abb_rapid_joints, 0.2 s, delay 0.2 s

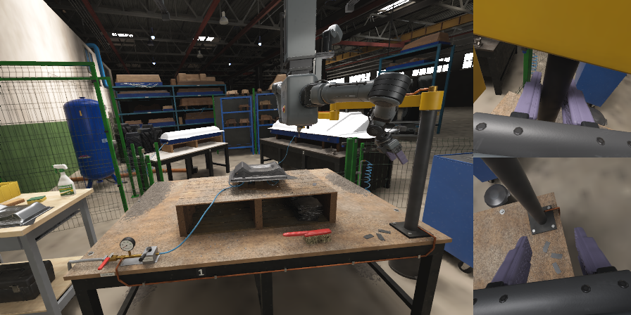R joints 89 68 -113 134 -46 -46 -47, 443 -258 1213, 60 5 -80, 10 -99 1, 60. L joints 39 123 -121 117 64 -8 -89, 233 691 1319, 88 40 -24, 41 -91 0, 30. Torso joints 708. Base. Camera -234 -1302 1507, -13 96 -24, 99 12 -6
T_ROB_R: MoveAbsJ [89.3,67.6,-113.2,133.9,-45.8,-45.8,-46.7], vmax, fine, tool0;
T_ROB_R: g_MoveTo 60.0;
T_ROB_L: MoveAbsJ [38.6,122.7,-120.6,116.5,64.4,-8.3,-88.9], vmax, fine, tool0;
T_ROB_L: g_MoveTo 30.4;
Set_torso [708.4];
Set_base [0.0,0.0,0.0];

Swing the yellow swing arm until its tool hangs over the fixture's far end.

T_ROB_R: MoveAbsJ [89.2,67.6,-113.3,134.0,-45.7,-45.9,-46.6], vmax, fine, tool0;
T_ROB_L: MoveAbsJ [38.6,122.9,-120.9,115.7,64.3,-8.2,-88.1], vmax, fine, tool0;
T_ROB_L: g_MoveTo 0.4;
Set_base [-16.0,-85.5,7.8];
